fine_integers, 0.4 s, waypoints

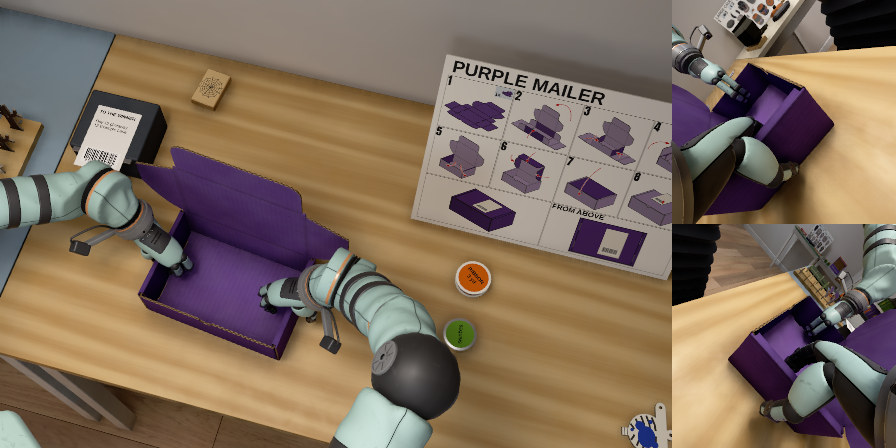R 495 -95 47, 0 -8 -100, 0 100 -8, 46, tips 13 11 104, 17 70 105, 4 69 105. L 511 123 18, 1 8 -100, 13 99 9, 4, tips 13 -31 103, 17 -47 103, 3 -47 103. Base. Camera 132 -304 1346, 37 14 -92, 32 -95 -1
49494,-9524,4692,16,31361,-1219,4573,1315,1091,10417,1722,6967,10486,366,6880,10493,51106,12272,1811,2000,31236,1328,353,1315,-3070,10318,1657,-4695,10312,314,-4673,10253,0,0,0

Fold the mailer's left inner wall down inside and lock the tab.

48749,-8786,10781,968,31268,-354,4969,1321,875,10409,1718,7139,10491,369,7011,10503,51153,12366,916,2001,31257,1363,0,1487,-4983,9554,1712,-3684,9894,353,-4389,10219,3,1,-1
